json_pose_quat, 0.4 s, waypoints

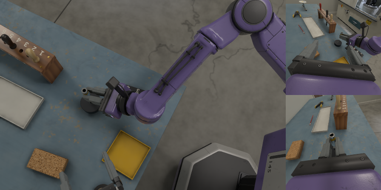R 671 -106 958, 91 -2 -42, -3 -100 -1, 17. L 575 95 1082, 65 -65 -40, -71 -70 -2, 94. Camera 444 73 1700, 9 -29 -95, -95 -32 0
{"right": {"position": [0.671, -0.106, 0.958], "rotation": [0.005, 0.842, -0.014, 0.539], "gripper": 0.017}, "left": {"position": [0.575, 0.095, 1.082], "rotation": [0.203, 0.769, -0.327, 0.510], "gripper": 0.094}}

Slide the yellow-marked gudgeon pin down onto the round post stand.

{"right": {"position": [0.669, -0.102, 0.947], "rotation": [0.005, 0.842, -0.015, 0.539], "gripper": 0.000}, "left": {"position": [0.574, 0.095, 1.082]}}
